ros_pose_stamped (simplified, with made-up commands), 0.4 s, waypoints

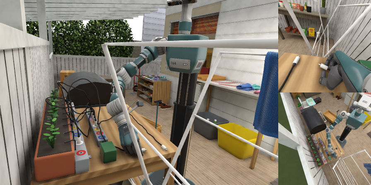R 540 103 -4, -35 29 -89, 64 77 0, 10, tips 18 29 106, 18 64 107, 6 44 74, -10 40 66, -21 39 59. Base. Camera 1053 484 421, -76 -61 -25, -64 77 6
pose: {position: {x: 0.5403, y: 0.1032, z: -0.0040}, orientation: {x: -0.331, y: -0.915, z: -0.078, w: 0.219}}
gripper: {position: 0.0095}
thumb: {thumb_x: 0.0181, thumb_y: 0.0293, thumb_z: 0.1061}
index: {index_x: 0.0177, index_y: 0.0640, index_z: 0.1072}
middle: {middle_x: 0.0065, middle_y: 0.0436, middle_z: 0.0744}
ring: {ring_x: -0.0096, ring_y: 0.0402, ring_z: 0.0663}
little: {little_x: -0.0211, little_y: 0.0391, little_z: 0.0592}
base: {forward: 0.0000, left: 0.0000, turn_left: 0.000}

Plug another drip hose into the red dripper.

pose: {position: {x: 0.5398, y: 0.1023, z: -0.0069}, orientation: {x: -0.333, y: -0.914, z: -0.079, w: 0.218}}
gripper: {position: 0.0066}
thumb: {thumb_x: 0.0171, thumb_y: 0.0330, thumb_z: 0.1069}
index: {index_x: 0.0177, index_y: 0.0617, index_z: 0.1082}
middle: {middle_x: 0.0066, middle_y: 0.0438, middle_z: 0.0742}
ring: {ring_x: -0.0097, ring_y: 0.0402, ring_z: 0.0658}
little: {little_x: -0.0209, little_y: 0.0391, little_z: 0.0592}
